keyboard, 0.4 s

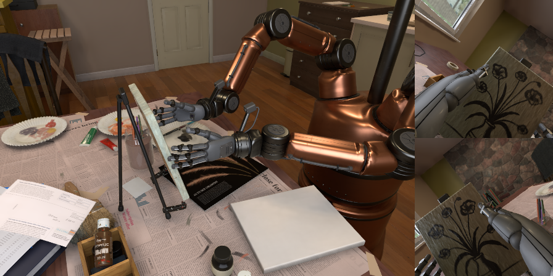R -86 362 667, -17 2 -98, -98 -4 17, 32, tips 58 74 73, 27 113 88, 5 124 92, -19 116 88. L -56 361 588, -90 -1 44, 44 5 90, 31, tips 57 -74 72, 28 -113 88, 5 -122 93, -18 -116 88. Camera 1315, -1 52 85, 100 1 0

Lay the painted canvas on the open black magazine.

R> d29 f5 w23 i9 q3 l14 x16 middle 0 -1 0 ring 0 -1 0 L> d32 f11 w25 i9 q3 l13 x15
